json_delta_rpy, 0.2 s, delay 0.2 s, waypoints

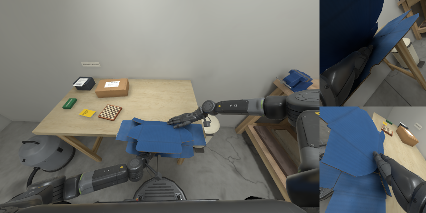R 411 -161 875, -18 6 -98, 30 95 0, 31, tips 56 105 73, 24 147 93, 4 153 101, -18 145 97, -39 119 90. L 323 4 809, 35 -20 -91, -79 45 -41, 29, tips 56 -104 74, 27 -143 97, 4 -154 102, -18 -144 98, -39 -121 86. Base. Head -1 48. Camera 67 -4 1480, 67 -1 -74, -2 -100 0

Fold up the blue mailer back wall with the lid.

{"right": {"position": {"x": -5.4, "y": 0.5, "z": -10.2}, "rotation": {"roll": -2.7, "pitch": 0.5, "yaw": 1.3}, "grip": 0.30, "thumb": {"thumb_x": -0.2, "thumb_y": -1.0, "thumb_z": 1.9}, "index": {"index_x": 7.1, "index_y": -4.8, "index_z": 1.4}, "middle": {"middle_x": -0.2, "middle_y": -0.6, "middle_z": 1.7}, "ring": {"ring_x": 0.0, "ring_y": -0.1, "ring_z": 0.6}, "little": {"little_x": -1.0, "little_y": 4.2, "little_z": -5.2}}, "left": {"position": {"x": -4.7, "y": 5.3, "z": -17.3}, "rotation": {"roll": 2.0, "pitch": 4.6, "yaw": 0.5}, "grip": 0.15, "thumb": {"thumb_x": 0.7, "thumb_y": 0.0, "thumb_z": 0.3}, "index": {"index_x": -0.6, "index_y": 6.2, "index_z": 7.0}, "middle": {"middle_x": 0.0, "middle_y": 14.1, "middle_z": 13.2}, "ring": {"ring_x": 2.0, "ring_y": 9.6, "ring_z": 9.8}, "little": {"little_x": -0.1, "little_y": -1.9, "little_z": -0.8}}, "base": {"forward": -0.1, "left": 0.7, "turn_left": 0.1}}
